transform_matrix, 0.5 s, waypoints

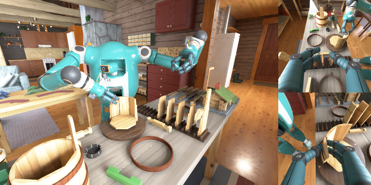R 424 8 126, -39 66 -65, 85 52 2, 4, tips 0 -11 145, 12 10 147, -12 10 147. L 457 317 277, 39 -67 -64, -87 -50 -1, 22, tips 0 20 145, 12 -19 147, -12 -19 147. Base. Camera 1045 46 364, -94 14 -31, 15 99 -1
right matrix: -0.354 0.852 -0.386 0.424 0.543 0.523 0.657 0.008 0.762 0.023 -0.648 0.126; gripper: 0.004; thumb: 0.000 -0.011 0.145; index: 0.012 0.010 0.147; middle: -0.012 0.010 0.147
left matrix: 0.314 -0.866 0.389 0.457 -0.554 -0.500 -0.666 0.317 0.771 -0.007 -0.637 0.277; gripper: 0.022; thumb: 0.000 0.020 0.145; index: 0.012 -0.019 0.147; middle: -0.012 -0.019 0.147
base: 0.000 0.000 0.000

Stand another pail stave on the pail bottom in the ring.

right matrix: -0.376 0.851 -0.367 0.430 0.534 0.523 0.665 0.011 0.757 0.054 -0.651 0.126; gripper: 0.000; thumb: 0.000 0.017 0.128; index: 0.012 -0.014 0.134; middle: -0.012 -0.014 0.135
left matrix: 0.306 -0.870 0.387 0.457 -0.555 -0.493 -0.670 0.317 0.774 -0.010 -0.633 0.278; gripper: 0.023; thumb: 0.000 0.021 0.146
